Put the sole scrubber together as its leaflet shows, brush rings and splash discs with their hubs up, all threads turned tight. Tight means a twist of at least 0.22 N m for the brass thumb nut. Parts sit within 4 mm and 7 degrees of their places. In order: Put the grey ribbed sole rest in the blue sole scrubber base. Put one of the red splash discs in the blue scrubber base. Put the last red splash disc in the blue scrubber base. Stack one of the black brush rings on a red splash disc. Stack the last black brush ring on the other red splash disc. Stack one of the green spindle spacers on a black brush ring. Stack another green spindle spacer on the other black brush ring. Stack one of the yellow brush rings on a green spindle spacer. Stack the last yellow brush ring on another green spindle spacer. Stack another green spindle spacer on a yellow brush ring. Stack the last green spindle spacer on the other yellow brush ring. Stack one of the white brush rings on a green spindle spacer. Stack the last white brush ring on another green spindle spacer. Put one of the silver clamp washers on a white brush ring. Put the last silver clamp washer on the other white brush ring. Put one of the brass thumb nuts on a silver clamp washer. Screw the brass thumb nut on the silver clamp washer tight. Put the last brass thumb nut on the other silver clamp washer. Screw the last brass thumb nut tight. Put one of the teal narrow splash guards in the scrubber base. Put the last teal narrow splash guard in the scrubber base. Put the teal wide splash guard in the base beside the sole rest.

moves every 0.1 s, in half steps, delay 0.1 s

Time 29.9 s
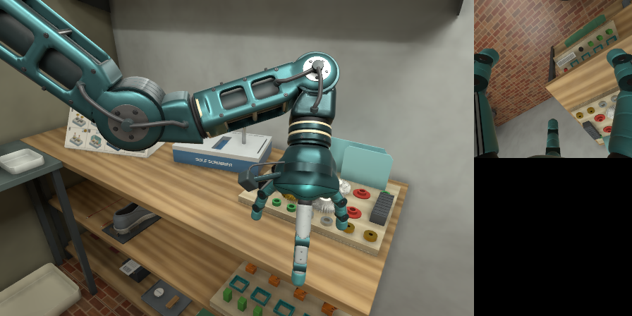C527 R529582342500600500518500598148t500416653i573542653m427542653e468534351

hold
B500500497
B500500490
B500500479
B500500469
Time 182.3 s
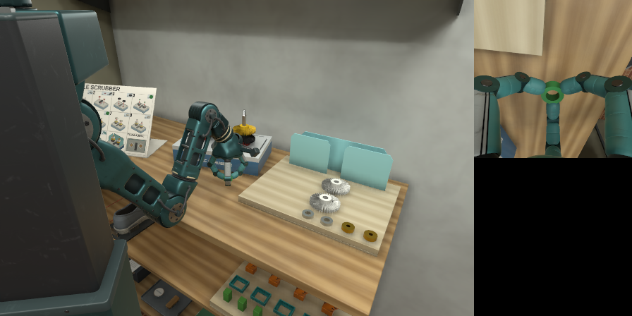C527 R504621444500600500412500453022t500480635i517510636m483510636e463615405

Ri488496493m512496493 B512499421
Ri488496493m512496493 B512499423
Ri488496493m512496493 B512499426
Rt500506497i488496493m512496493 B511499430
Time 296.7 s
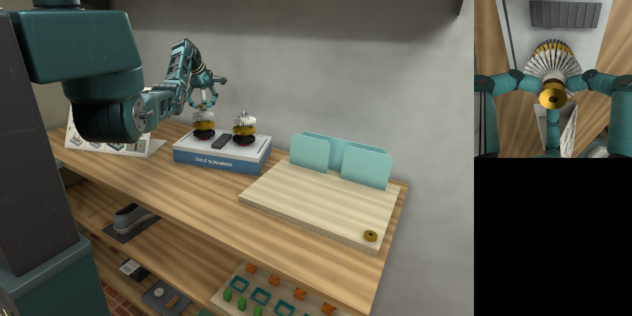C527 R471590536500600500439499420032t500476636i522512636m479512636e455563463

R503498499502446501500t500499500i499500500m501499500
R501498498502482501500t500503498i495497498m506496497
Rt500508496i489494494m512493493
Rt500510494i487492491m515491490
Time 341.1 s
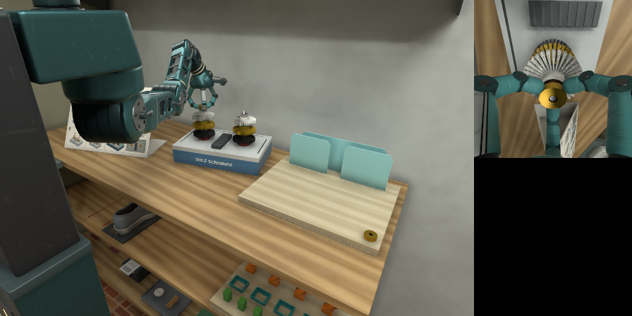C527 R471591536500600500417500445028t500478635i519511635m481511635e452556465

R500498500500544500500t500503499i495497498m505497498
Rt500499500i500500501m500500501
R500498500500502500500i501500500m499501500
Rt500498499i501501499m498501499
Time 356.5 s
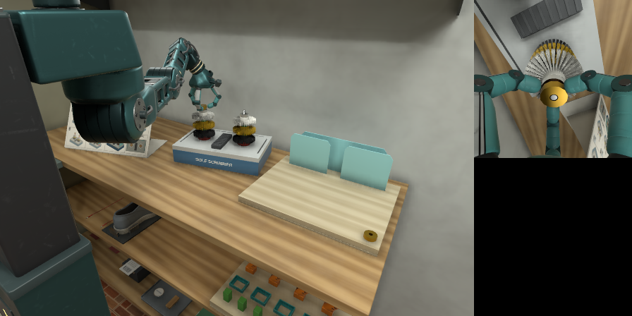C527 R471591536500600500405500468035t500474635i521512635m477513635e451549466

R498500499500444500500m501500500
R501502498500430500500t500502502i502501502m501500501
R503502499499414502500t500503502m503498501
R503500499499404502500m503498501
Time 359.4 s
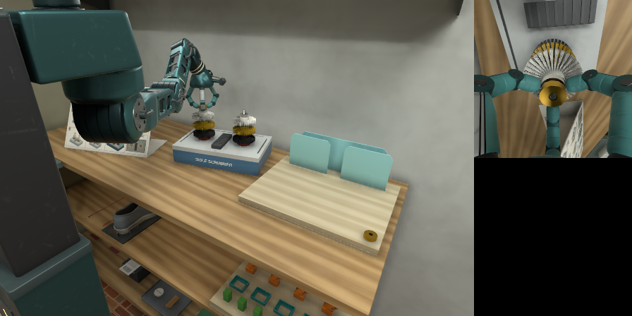C527 R471591536500600500431500428035t500475637i523513636m477513636e454562464

R502500501500422500500t500506497i492495496m508496496
R502500501500464500500t500499500i499500500m501500500
Rt500503499i495497498m505497498
Rt500505498i492495496m509495496
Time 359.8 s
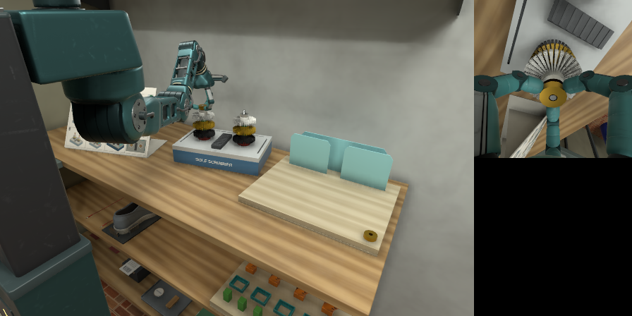C527 R471591536500600500461500408030t500477636i520512636m479512636e457565463

Rt500510495i487492492m514492492
Ri486492491m514492491
R501500498500520500500t500509495
R501500498500550500500t500508495
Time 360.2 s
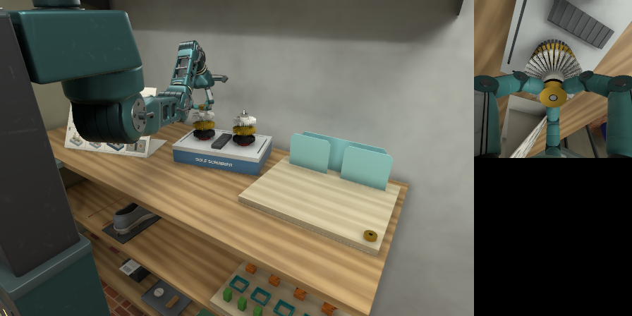C527 R471591536500600500455500411027t500479635i519511635m480511635e456565463

R500500500500568500500m514492491
R500498500500572500500
R500498500500572500500t500507496i488493492m512493492
R500498500501568498500t500506496i489494493m511494493
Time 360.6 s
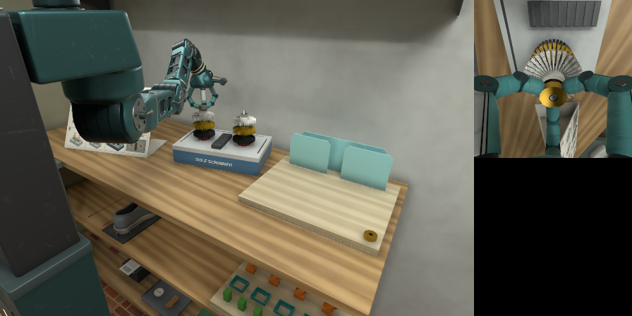C527 R471591536499600500416499446027t500479635i519511635m480511635e452557465

R500498500501554498500t500503498i494497496m507496496
R500498500500528500500t500501500i499499500m501499500
Rt500499500i501500500m499500500
Rt500499500m499501500
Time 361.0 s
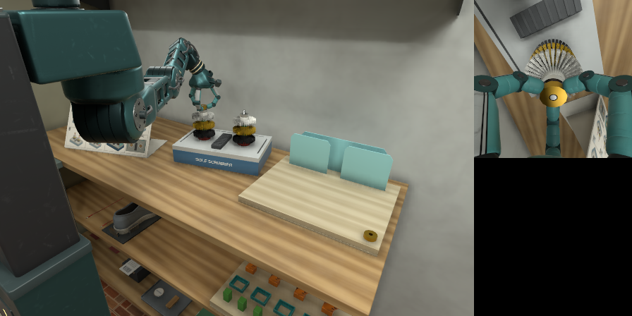C527 R471591536500600500405500468029t500478636i520512636m479512636e451548466

Rt500498499i501501499m499501499
Rt500497500i502501500m498501500
Ri502501499m498501499
Rm499501500
R500500500500486500500t500499500i501500500
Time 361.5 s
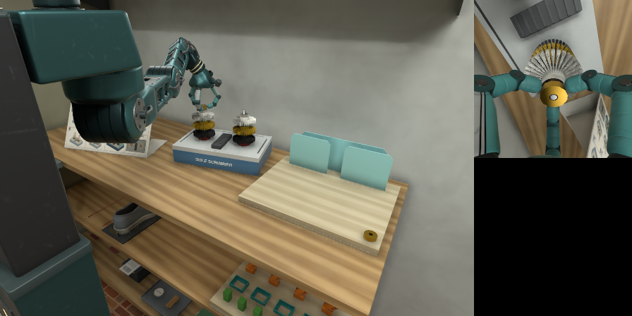C527 R471591536500600500405500468035t500475635i522513635m477513635e451548466

R500500500500458500500m500500501
R501502498500438500500t500499501i501500501
R501502498500424500500t500503501i497499501m503498501
R501500498500408500500i497498501m504498500
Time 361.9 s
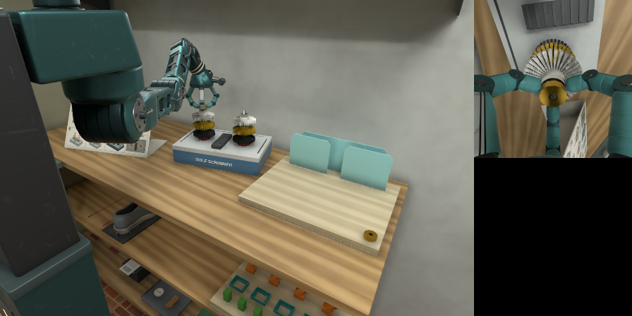C527 R471591536500600500427500432036t500474636i523513636m477513636e453561464

R502500501500412500500t500501500i500500501m501500500
R502500501502450501500t500503498i496498497m505497497
Rt500506496i491495494m509495494
Ri492495495
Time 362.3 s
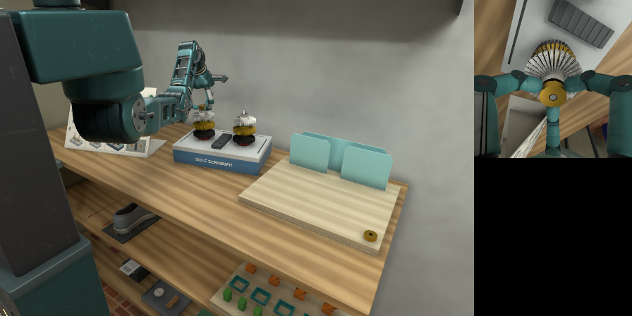C527 R471591536500600501461500408029t500477635i520511635m480512636e457566462

Rt500507496i492495495m510494494
Ri491495495m510494494
R502498501500512500500
R500498500500540500500
R500498500500564500500
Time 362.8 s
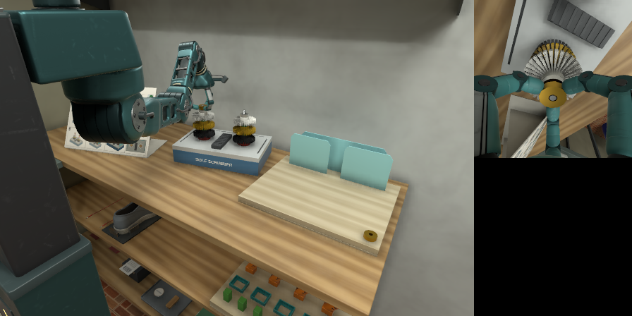C527 R471591536500600500453500412028t500478635i519511635m480512635e456565463

R500498500498572499500
R500498500498572499500
R500498500500570500500
R500498500500562500500
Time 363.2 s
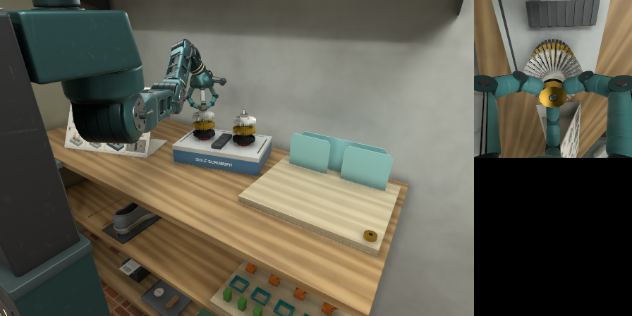C527 R471591536500600500415499448028t500478635i519511635m480511635e452555465

R500498500501536498500
hold
Rt500508496i489494493m512493492
Rt500509495i488493492m514492491
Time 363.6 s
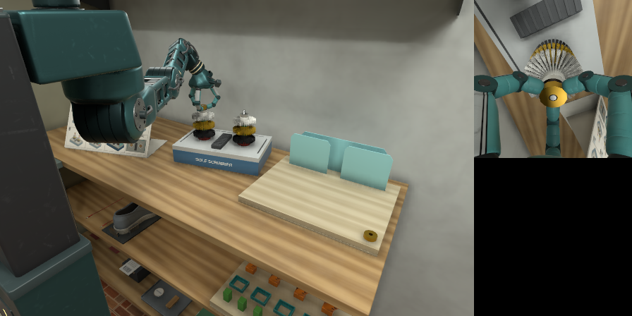C527 R471591536500600500405500468027t500479635i519511635m480511635e451549466

Rt500507496i490494494m511494493
Rt500502499i497498499m503498499
Rt500499500i501500500m499500500
R501498498t500498500m499501500
Rt500498500i501501500m498501500
Rt500497499i502501499m498501499
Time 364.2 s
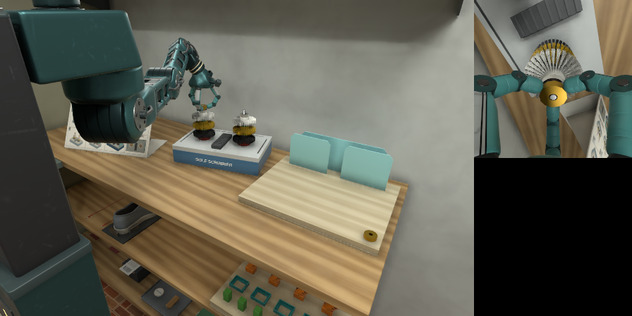C527 R471591536500600500405500468032t500476635i520512635m478513636e451549466

hold
Rt500498500
Ri501501501
Rt500499501i502501501m499500501
Rt500499501
Rt500499501i501501501
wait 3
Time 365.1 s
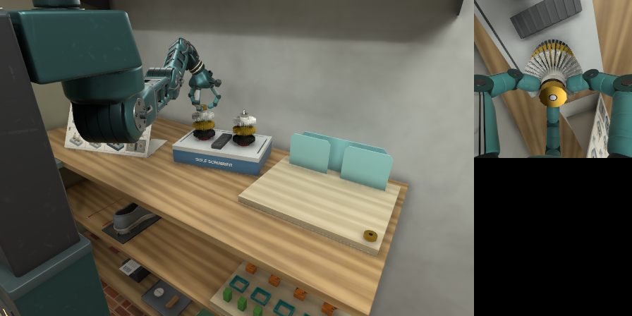C527 R471591535500600500405500468038t500473636i524514636m476514636e451549466

R500500500500494500500
R500500500500468500500
R502502501500442500500
R502502501500428500500t500503500i498499500m502499500
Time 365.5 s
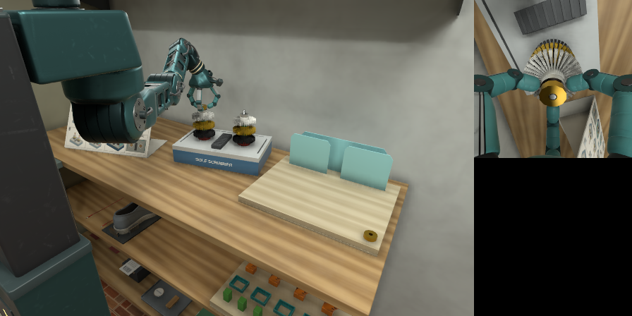C527 R471591536500600500415500447038t500473636i524514636m476514636e452557465

R500500500499412502500t500505500i496498500m504498500
R501500498499406502500
R503500499502438501500t500501499i498499499m502499499
Rt500504497i494496496m506496496
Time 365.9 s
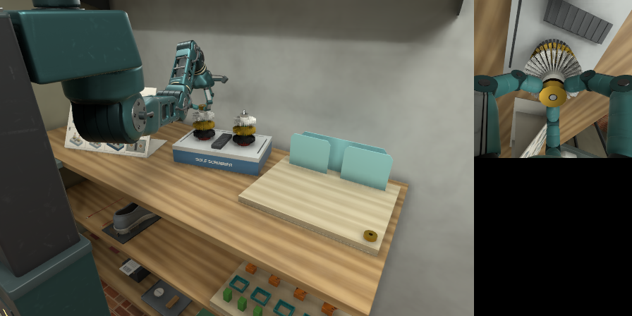C527 R471591536500600500459500409031t500476636i521512636m479512636e457566462

R500500500500498500500t500508495i489494492m511493492
Rt500510494i487492491m514492490
Rt500509496i489493493m513493492
R500496500500506500500t500507497i491495495m510494494
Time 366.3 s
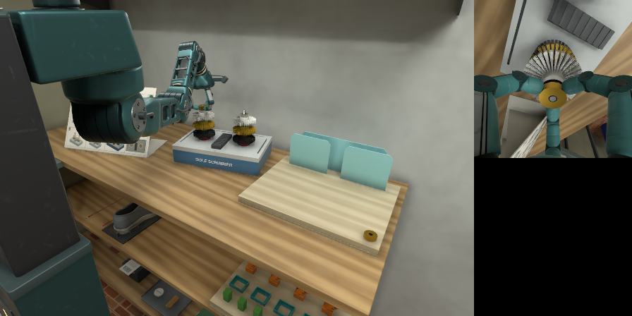C527 R471591536500600500460500408027t500478635i518511634m480511635e457566462

R500496500500530500500
R500498500500558500500
R500498500500572500500t500507496i491494494m511493493
R500498500500574500500t500509495i489493493m513492492
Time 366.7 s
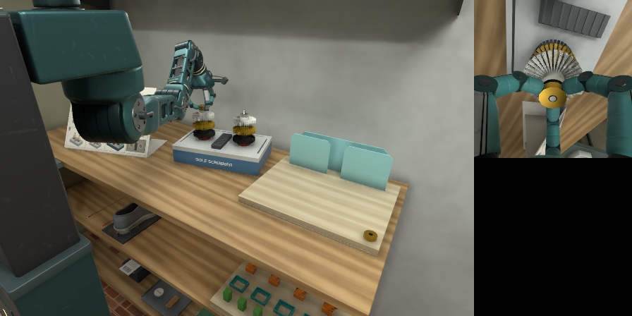C527 R471591536500600500430500429027t500478635i518511635m480511635e454562464

R500498500500570500500t500510494i487493491m515491490
R500498500500566500500t500509495i488493492m513492491
R500496500500546500500t500504498i495497497m506497497
Rt500499500i500500501m499500500
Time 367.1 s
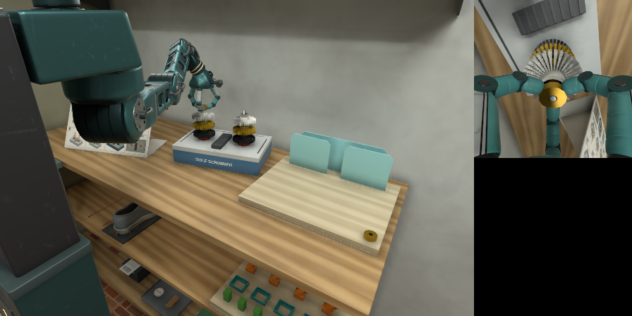C527 R471591535499600501406500467027t500478635i518511635m480511635e451550466

Rt500499500i501501500
Rt500498500i501501500m499501500
R500500500498500499500t500498499i502501499m498501499
hold
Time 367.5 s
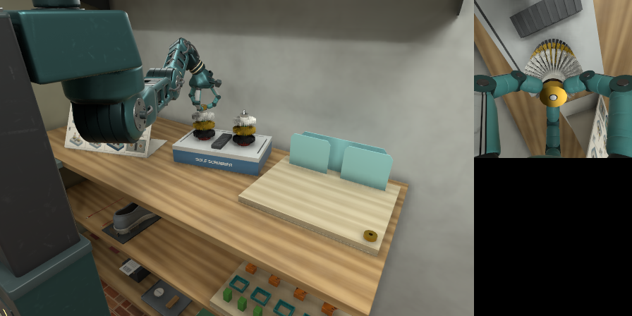C527 R471591536500600500405500468032t500476635i521512635m478513636e451549466

Rt500498500
R500502500500498500500m501500500
R500502500500476500500i501501501m500500501
R501500498500448500500t500499501
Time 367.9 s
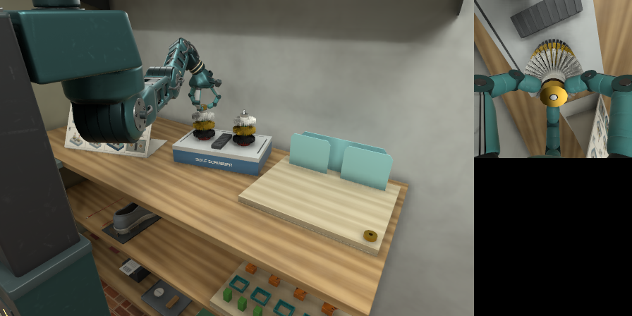C527 R471591536500600500408500461035t500474635i522513635m478513635e451552466

R501500498500432500500t500501501
R503500499500418500500i499500501m501499501
R502500501500404500500t500504499i495497498m505497498
R500500500500426500500t500503501i498499501m502499501
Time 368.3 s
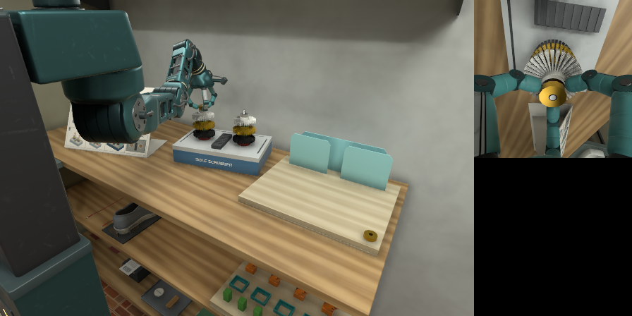C527 R471591536500600500448500415033t500475636i521512636m478512636e455565463

R503500499500468500500t500502499i497498498m503498498
Rt500506497i493496496m508495496
R500500500t500510494i487493491m513492491
Rt500512493i485491490m516491489
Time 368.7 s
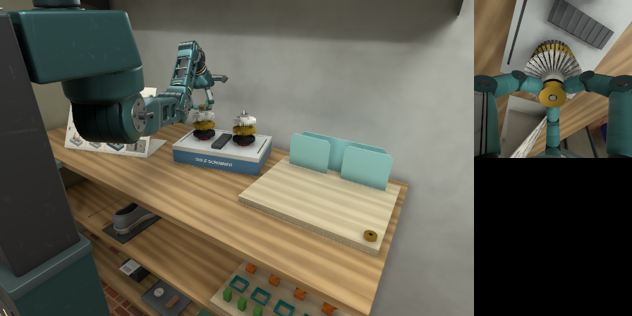C527 R471591536500600500460500408028t500478635i519511635m481511635e457566462

hold
R500498500502522501500
R500498500500552500500
R500498500499570502500
R500498500500574500500
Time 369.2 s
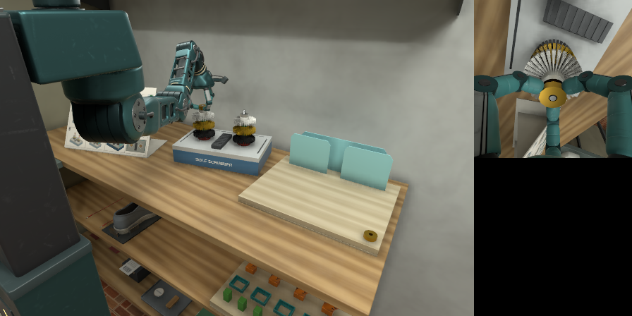C527 R471591536500600500439500421027t500478635i519511634m481511635e454563464

R500498500501572498500
R501498503500570500500
R502498501500554500500t500506497i493496496m508495496
R502498501t500499500i499500500m501500500
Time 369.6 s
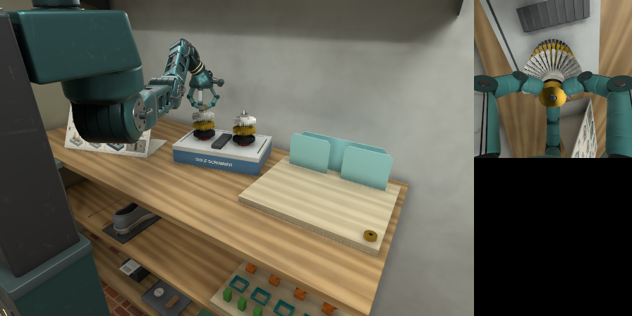C527 R471591535499600500408499462027t500478635i518510634m481511635e451551466

R502498501500508500500i501500500m499500500
Rt500498500i501501500
Rt500498499i501501499m499501499
Ri501501499m499501499
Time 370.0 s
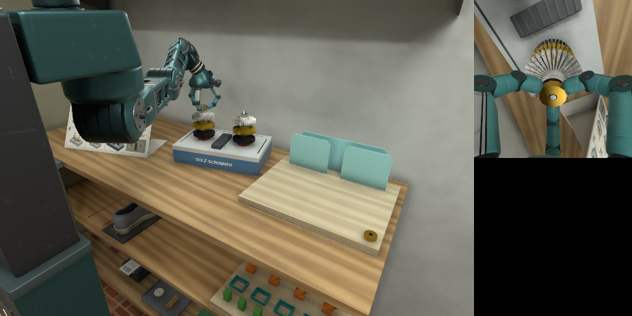C527 R471591536500600501405500468031t500476636i520512635m479512636e451549466

Rt500498500
hold
R500500500498484499500
R500500500498456499500
R500502500500438500500t500504501i498499502m503498501
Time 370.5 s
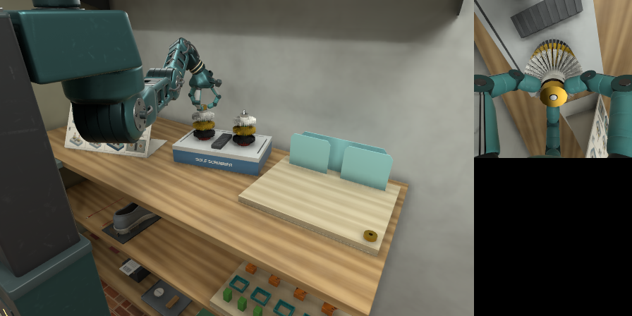C527 R471591536500600500408500460034t500474635i521512634m477513635e451554465

R500502500500432500500
R502500501500446500500i502501502
R503500499502474501500t500501499i498499499m502499499
Rt500504497i493496495m506497496
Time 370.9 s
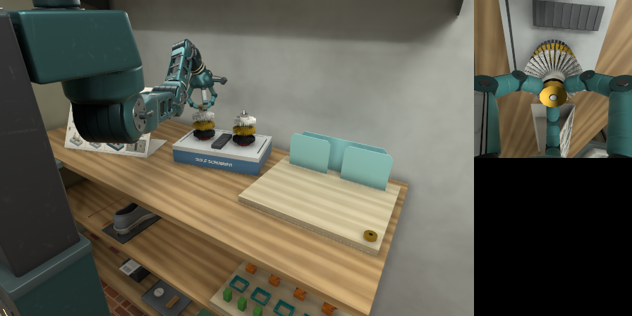C527 R471591536500600500434500425031t500477637i521512637m479512637e454563464

Rt500505496i491495494m508495494
Rt500508495i488493492m512493492
Rt500506496i491495494m510494493
R501498498500516500500t500506497i490494494m511494494
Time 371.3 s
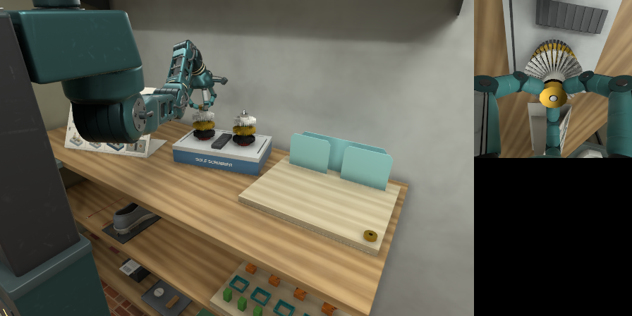C527 R471591536500600501434500425027t500479634i519511635m480512635e454563463

R501498498500544500500t500507496i488493493m512493492
R498498499500562500500t500508495i487492491m514492491
R498498499500566500500t500509495i486492491m515491490
R498496499500554500500
